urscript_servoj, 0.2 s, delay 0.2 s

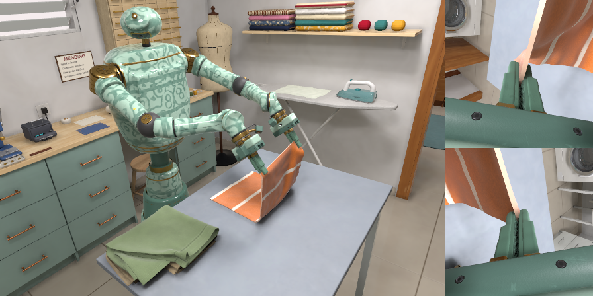R joints 66 8 -59 56 49 -77 -24, 696 -99 1060, 64 0 -77, 77 -1 64, 3. L joints 68 17 -64 60 54 -73 -27, 699 158 1058, 64 1 -77, -77 0 -64, 3. Torso joints 456. Base. Camera 1183 -884 1598, -58 69 -43, 78 63 -5
servoj([1.1560, 0.1422, -1.0245, 0.9775, 0.8512, -1.3372, -0.4268]) # right
rq_move(249) # right
servoj([1.1817, 0.2990, -1.1169, 1.0529, 0.9494, -1.2773, -0.4640]) # left
rq_move(248) # left
set_torso([0.456])
set_base([0.000, 0.000, 0.0000])

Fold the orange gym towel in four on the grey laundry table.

servoj([1.0037, 0.2203, -1.0455, 1.2947, 0.7393, -1.5016, -0.1567]) # right
servoj([1.0585, 0.4550, -1.1276, 1.3421, 0.8782, -1.2724, -0.3810]) # left
rq_move(254) # left
